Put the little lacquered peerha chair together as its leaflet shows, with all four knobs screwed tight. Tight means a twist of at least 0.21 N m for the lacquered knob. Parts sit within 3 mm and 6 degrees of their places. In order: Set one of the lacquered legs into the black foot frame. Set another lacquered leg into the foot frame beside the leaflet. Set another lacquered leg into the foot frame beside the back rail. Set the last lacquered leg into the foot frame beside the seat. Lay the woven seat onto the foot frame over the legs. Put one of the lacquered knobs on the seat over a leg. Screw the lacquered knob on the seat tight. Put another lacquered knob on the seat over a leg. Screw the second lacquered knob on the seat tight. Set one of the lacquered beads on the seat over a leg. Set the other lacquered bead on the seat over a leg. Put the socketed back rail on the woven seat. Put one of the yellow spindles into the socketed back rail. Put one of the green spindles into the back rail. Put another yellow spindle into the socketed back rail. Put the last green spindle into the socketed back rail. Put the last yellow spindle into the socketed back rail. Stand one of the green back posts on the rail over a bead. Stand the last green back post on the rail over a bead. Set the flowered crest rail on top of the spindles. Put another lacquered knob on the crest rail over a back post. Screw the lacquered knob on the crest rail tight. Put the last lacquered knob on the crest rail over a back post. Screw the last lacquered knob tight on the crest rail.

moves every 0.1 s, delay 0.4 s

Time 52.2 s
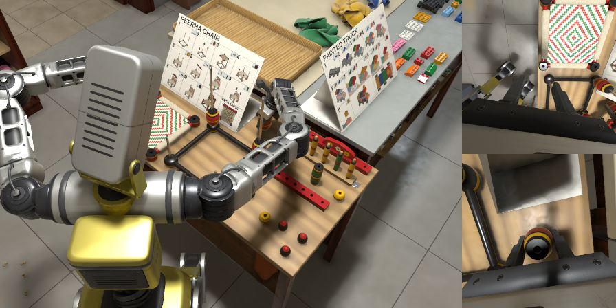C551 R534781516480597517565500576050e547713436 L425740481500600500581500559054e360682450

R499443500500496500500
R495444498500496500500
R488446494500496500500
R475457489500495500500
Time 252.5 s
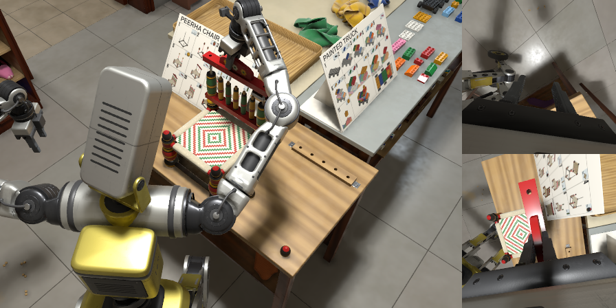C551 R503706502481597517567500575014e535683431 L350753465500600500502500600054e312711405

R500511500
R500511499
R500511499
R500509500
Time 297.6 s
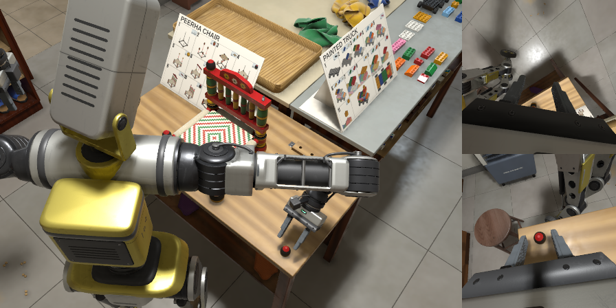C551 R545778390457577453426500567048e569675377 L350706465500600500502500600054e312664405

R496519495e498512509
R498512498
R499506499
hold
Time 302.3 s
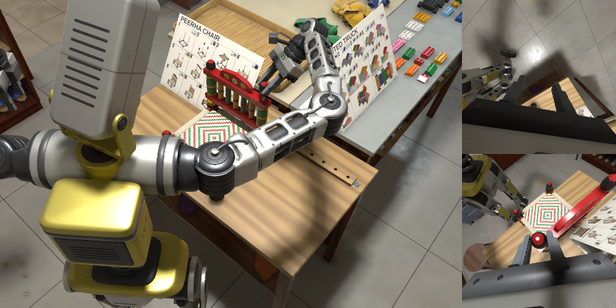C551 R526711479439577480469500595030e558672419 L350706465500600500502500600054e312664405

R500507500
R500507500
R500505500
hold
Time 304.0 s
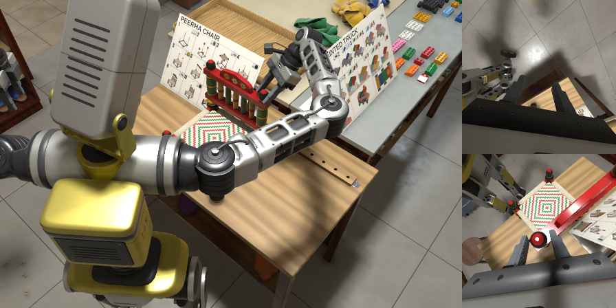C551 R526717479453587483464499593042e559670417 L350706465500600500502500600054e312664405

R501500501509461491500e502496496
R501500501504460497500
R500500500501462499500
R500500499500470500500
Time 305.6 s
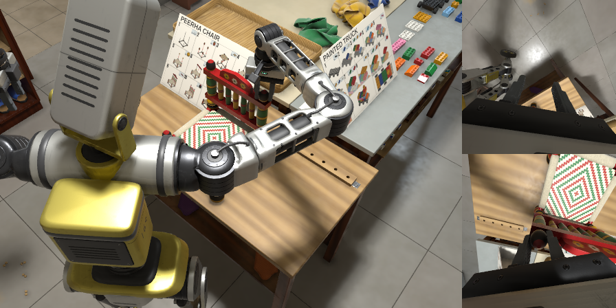C551 R528718480501600500408501538030e560667415 L350706465500600500502500600054e312664405

R500500500500554500500e500498500
R500500500500554500500
R500500500501554500500
R500500500500554500500
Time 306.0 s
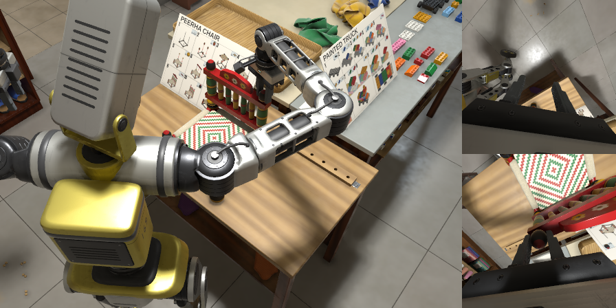C551 R528718480500600500461500592030e560667415 L350706465500600500502500600054e312664405

R500500500500554500500e500496499
R500500500500554500500
R500500500500554500500
R500500500500554500500
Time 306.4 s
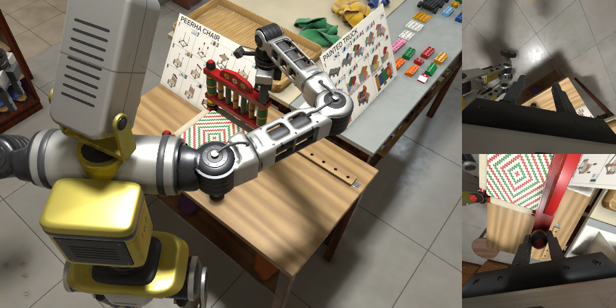C551 R528718480500600500538500592030e560667415 L350706465500600500502500600054e312664405

R500500500500554500500
R500500500500554500500
R500500500500554500500e500498500
R500500500500554500500
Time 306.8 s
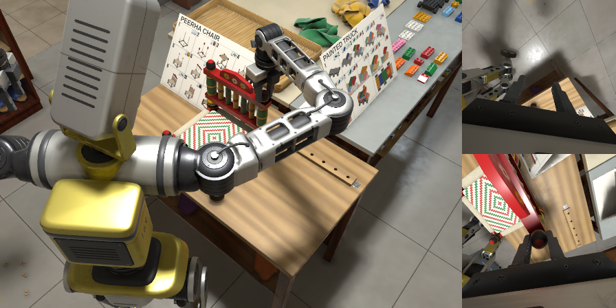C551 R528718480500600500593500538030e560666415 L350706465500600500502500600054e312664405

R500500500500554500500
R500500500500554500500e500499500
R500500500500554500500
R500500500500554500500
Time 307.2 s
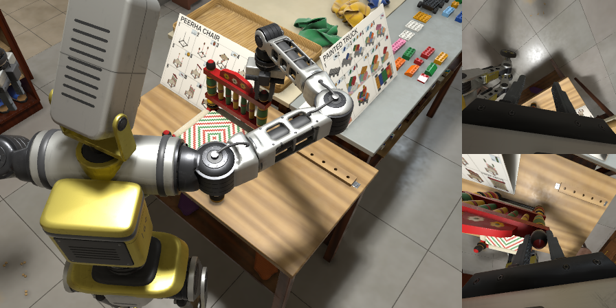C551 R528718480500600500592500461030e560666415 L350706465500600500502500600054e312664405

R500500500500554499500e500497499
R500500500500554499500
R500500500500552500500
R500500500500546500500
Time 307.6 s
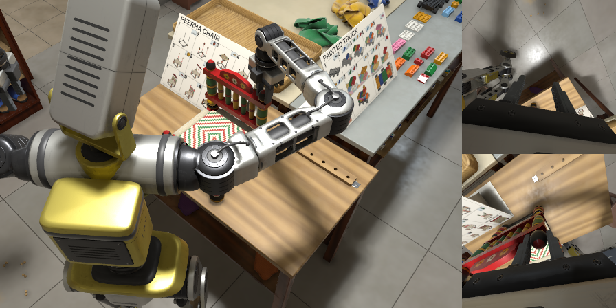C551 R528718480500600500537500407030e560666415 L350706465500600500502500600054e312664405

R500500500500536500500
R500500500500521500500
hold
hold
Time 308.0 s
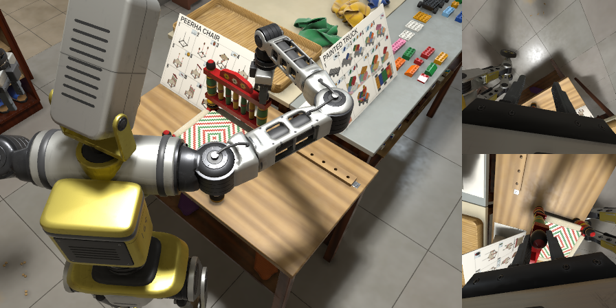C551 R528718480500600500464500407030e559665415 L350706465500600500502500600054e312664405

hold
R500500500500491500510
R500500500500479500500e500496499
R500500500500464500500
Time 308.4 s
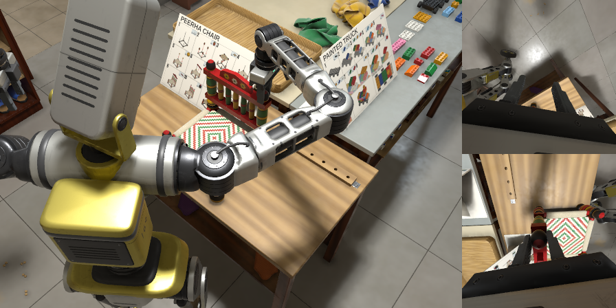C551 R528718480500600500448500415030e560666415 L350706465500600500502500600054e312664405

R500500500500452500500
R500500500500446500500
R500500500500445500500
R500500500500445500500e500499500
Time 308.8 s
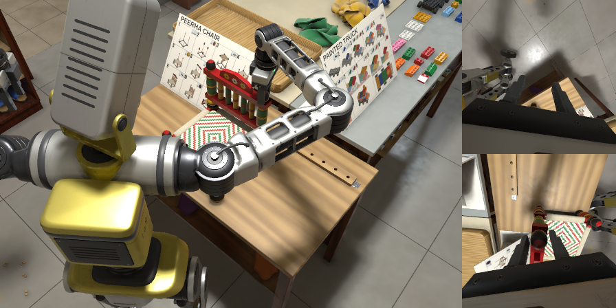C551 R528718480500600500475500403040e559665415 L350706465500600500502500600054e312664405

R500500500500445500500
R500500500500445500500
R500501500500444500500
R500500500500444500500e500499500
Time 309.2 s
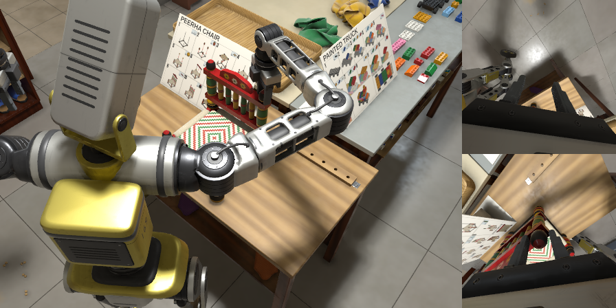C551 R528718480500600500551500414040e560666415 L350706465500600500502500600054e312664405

R500500500500445499500
R500500500500445500500
R500500500499445500500
R500500500499445500500e500500500
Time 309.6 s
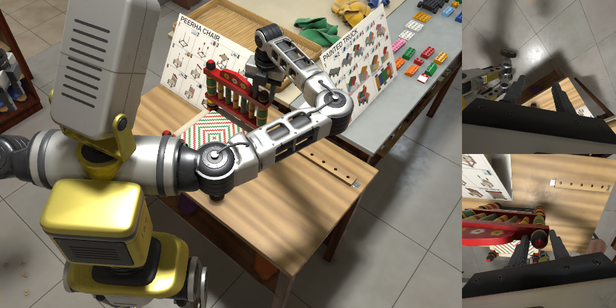C551 R528718480500600500598500479040e560666415 L350706465500600500502500600054e312664405

R500500500500445500500
R500500500500445500500
R500500500500444500500
R500500500500444500500e500497499
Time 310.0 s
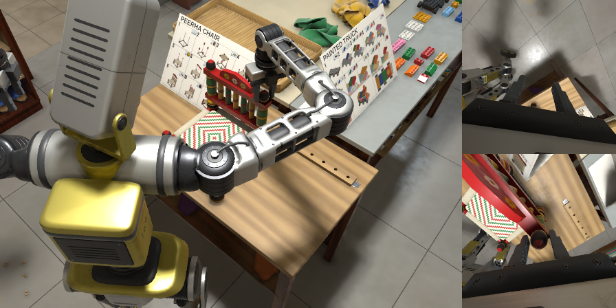C551 R528718480500600500583500556040e560666415 L350706465500600500502500600054e312664405

R500500500500445500500
R500499500500445500500
R500500500500446500500
R500501500500453500500
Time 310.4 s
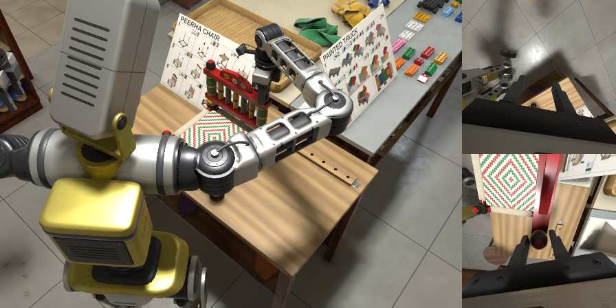C551 R528718480500600500516500599040e560666415 L350706465500600500502500600054e312664405

R500500500500463500500
R500500500500479500500
hold
R500500500501499500500
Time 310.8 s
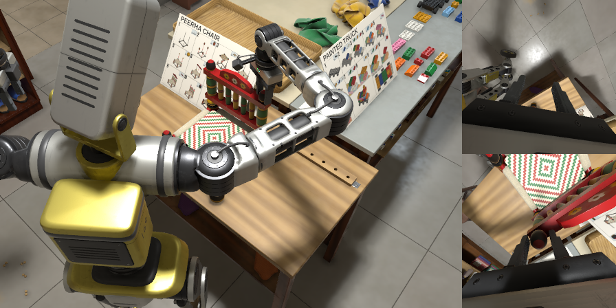C551 R528718480500600500444500583040e560667416 L350706465500600500502500600054e312664405

hold
R500500500500500500500
R500500500500502500460
R500500500500510500500e500497500
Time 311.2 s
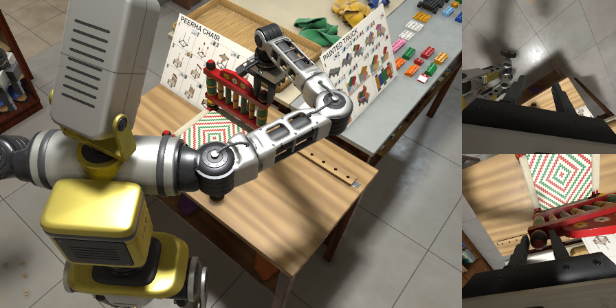C551 R528718480500600500429500571040e560667415 L350706465500600500502500600054e312664405

R500500500500520500500
R500500500500535500500
R500500500500548500500
R500500500500554500500e500497499
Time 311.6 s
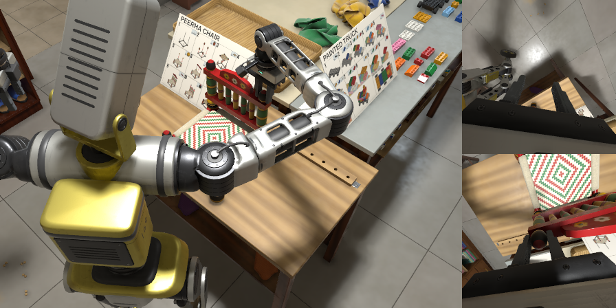C551 R528718480500600500434500575030e560667415 L350706465500600500502500600054e312664405

R500500500500555500500
R500500500500556500500
R500500500500556500500
R500500500500555500500
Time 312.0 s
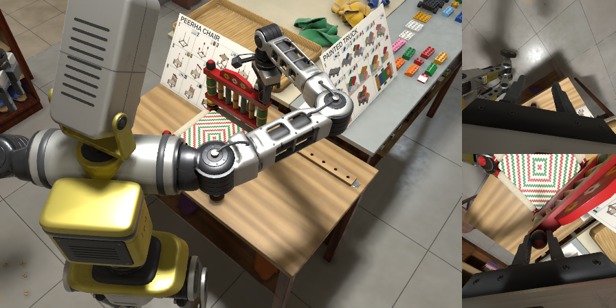C551 R528718480500600500490500600030e560666415 L350706465500600500502500600054e312664405

R500500500500555500500e500498500
R500500500500555500500
R500500500500556500500
R500500500500556500500e500497499
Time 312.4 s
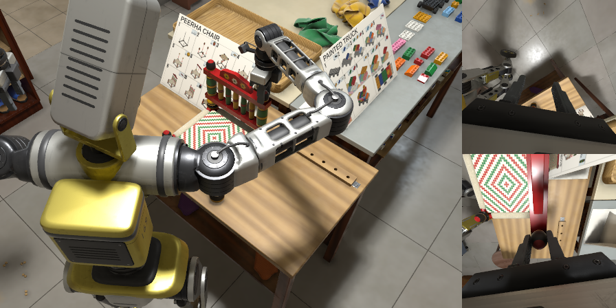C551 R528718480500600500565500576030e560667416 L350706465500600500502500600054e312664405

R500500500501555500500
R500500500501555500500
R500500500500555500500
R500500500500556500500
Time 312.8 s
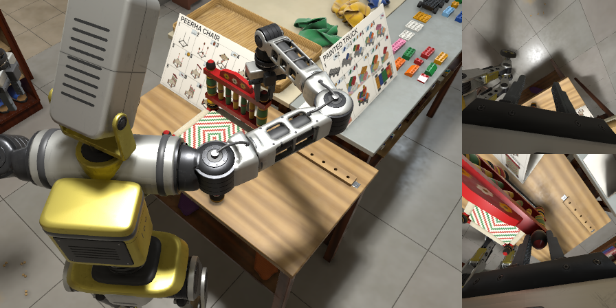C551 R528718480500600500600500504030e560666415 L350706465500600500502500600054e312664405

R500500500500556500500e500499500
R500500500500555500500
R499500500500555500500
R499500500500556500500e500496499
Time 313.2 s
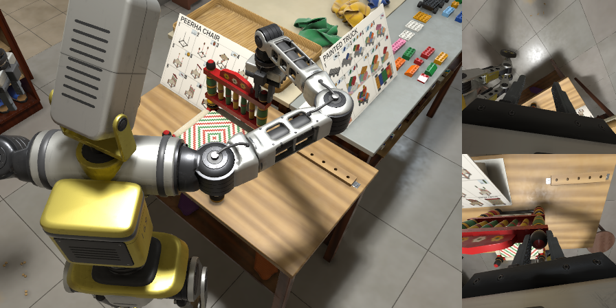C551 R528718480500600500572500431030e560666415 L350706465500600500502500600054e312664405

R499500500500554500500
R500500500500547500500
R500500500500537500500
R500500500500522500500
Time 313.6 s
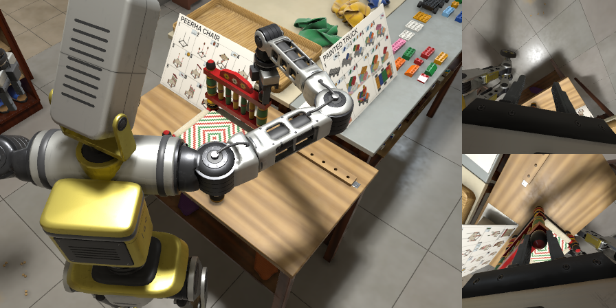C551 R528718480500600500499500400030e560665415 L350706465500600500502500600054e312664405

hold
hold
hold
R499500500500490500510
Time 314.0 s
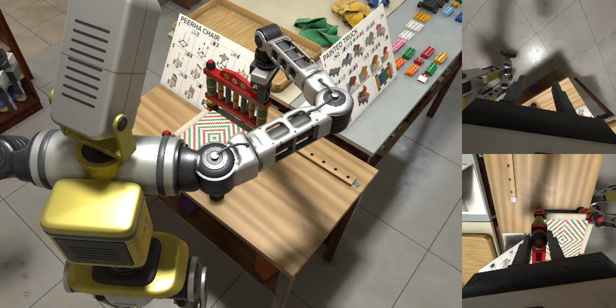C551 R528718480500600500448500415030e559665415 L350706465500600500502500600054e312664405

R499500500500479500500
R500500500500464500500
R501500500500452500500
R501500500500446500500e500498500
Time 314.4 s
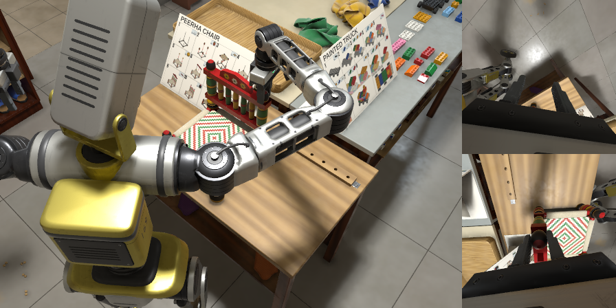C551 R528718480500600500451500413041e559665415 L350706465500600500502500600054e312664405

R500500500500445500500
R499500500500445500500
R500501500500444500500
R500500500500444500500
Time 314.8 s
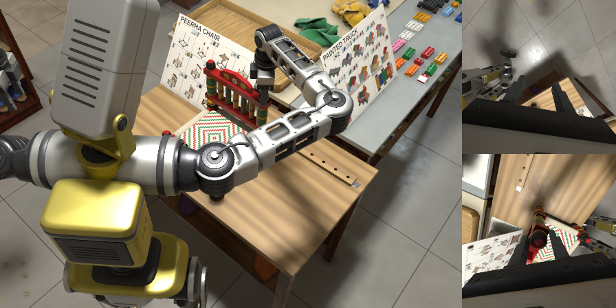C551 R528718480500600500513500401040e560666415 L350706465500600500502500600054e312664405

R500500500499445500500e500497499
R500500500500445500500
R500500501500445500500
R500500500500445500500
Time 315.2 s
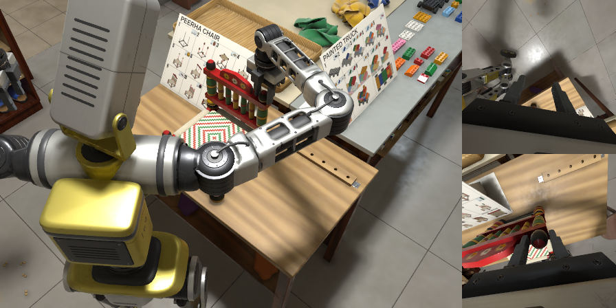C551 R528718480500600500581500442040e560666415 L350706465500600500502500600054e312664405

R500500500500444500500
R500500500500444499500e500499500
R500500500500445499500
R500500500500445500500
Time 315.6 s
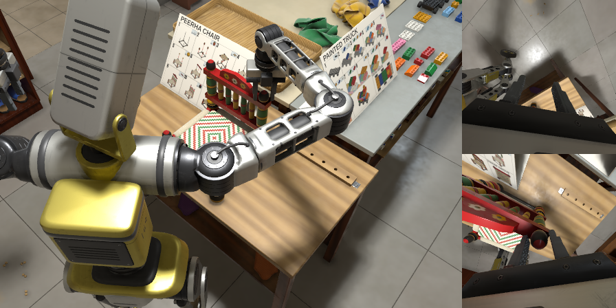C551 R528718480500600500598500518040e560666415 L350706465500600500502500600054e312664405

R500501500499445500500
R500500500500445500500e500500500
R500500500500444500500
R500500500500444500500
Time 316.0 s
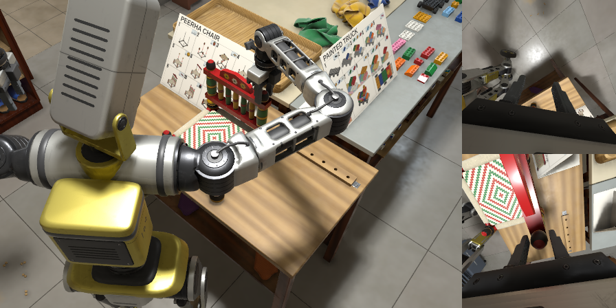C551 R528718480500600500554500584040e560667415 L350706465500600500502500600054e312664405

R500500500500446500500e500500500
R500500500500453500500
R500499500500463500500
R500500500500479500500
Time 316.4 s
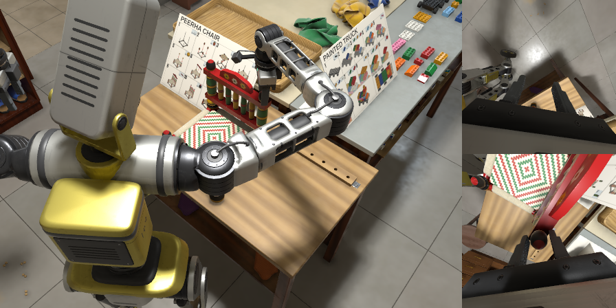C551 R528718480500600500476500597040e560667415 L350706465500600500502500600054e312664405

hold
R500500500500499500500
hold
R501500500500502500460
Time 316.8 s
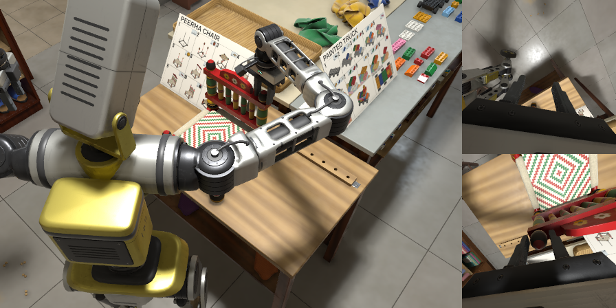C551 R528718480500600500430500571040e560667416 L350706465500600500502500600054e312663404

R500500500500510500500
R500500500500520500500
R500500500500535500500e500497499
R500500500500548500500
R500500500500554500500
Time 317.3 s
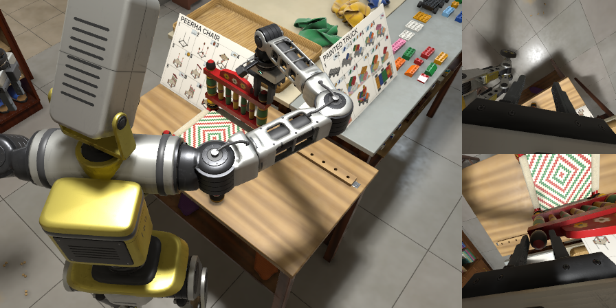C551 R528718480500600500431500572030e560667416 L350706465500600500502500600054e312663404

R500500500500555500500
R500500500500556500500e500498500
R500500500500556500500
R500500500500555500500
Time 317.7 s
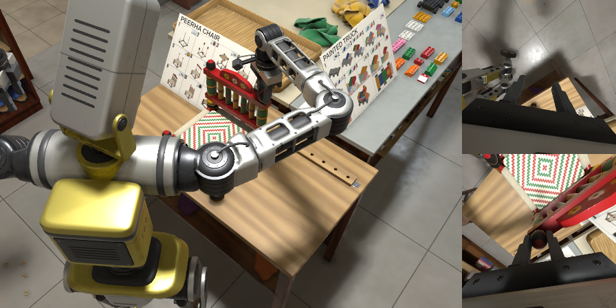C551 R528718480500600500480500598030e560667415 L350706465500600500502500600054e312664405

R500500500500555499500
R500500500500556499500e500496499
R500500500500556500500
R500500500501555500500
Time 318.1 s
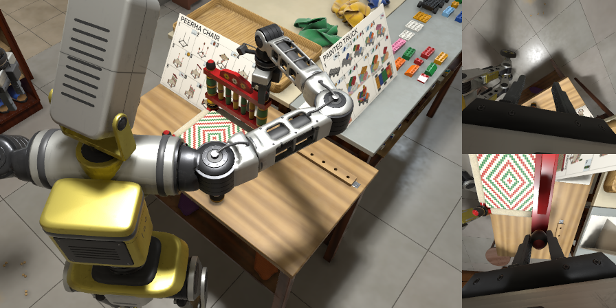C551 R528718480500600500557500582030e560667415 L350706465500600500502500600054e312664405

R500500500501555500500
R500500500500556500500
R500500500500556500500e499499502
R500500500500555500500
